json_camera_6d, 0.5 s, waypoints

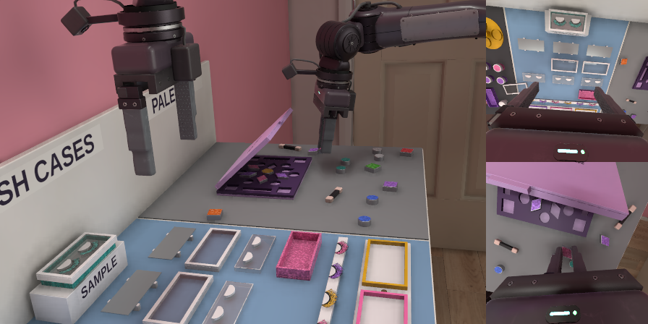R 166 -34 1047, -7 94 35, -5 -35 94, 18. L -86 -19 597, 7 94 35, 29 -35 89, 110. Base. Camera 391, -7 -94 -35
{"right": {"position": [0.166, -0.034, 1.047], "rotation": [-0.996, -0.046, -0.071, -0.050, -0.350, 0.935], "gripper": 0.018}, "left": {"position": [-0.086, -0.019, 0.597], "rotation": [-0.956, -0.036, 0.292, 0.285, -0.353, 0.891], "gripper": 0.110}, "base": [0.000, 0.000, 0.000]}

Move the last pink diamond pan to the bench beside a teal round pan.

{"right": {"position": [0.154, 0.006, 1.000], "rotation": [-0.996, -0.048, -0.073, -0.052, -0.347, 0.936], "gripper": 0.013}, "left": {"position": [-0.087, -0.019, 0.597], "rotation": [-0.956, -0.036, 0.291, 0.285, -0.352, 0.891], "gripper": 0.110}, "base": [0.000, -0.001, 0.000]}
